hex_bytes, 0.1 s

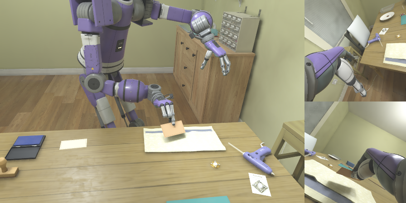R 105 542 824, 28 64 -72, 11 -76 -63, 0, tips 15 39 125, 17 51 126, 6 44 68, -10 41 61. L 308 378 1047, 0 100 0, -79 0 61, 96, tips 15 12 123, 21 -106 124, 4 -106 125, -13 -107 122. Camera 612, 2 47 88, 100 -3 0

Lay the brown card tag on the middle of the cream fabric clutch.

8747E886E7FD8237F7FFF800800800800800800800800800800800800800800800800800800000800800800800800800800800800800800800
